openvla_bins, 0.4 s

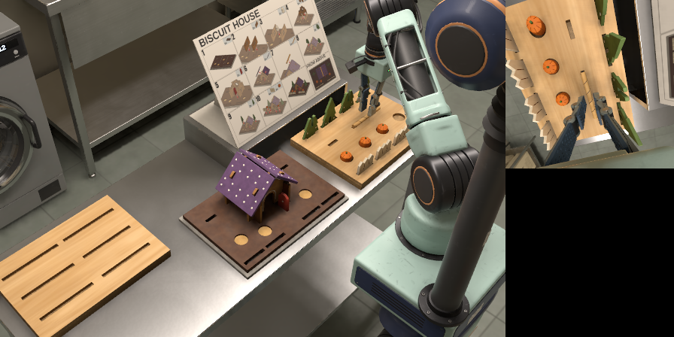R 327 -176 1792, 0 71 71, -71 -50 50, 19. Base. Camera 1196, 0 -71 -70

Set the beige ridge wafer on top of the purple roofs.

128 137 136 128 128 128 36 128 128 128
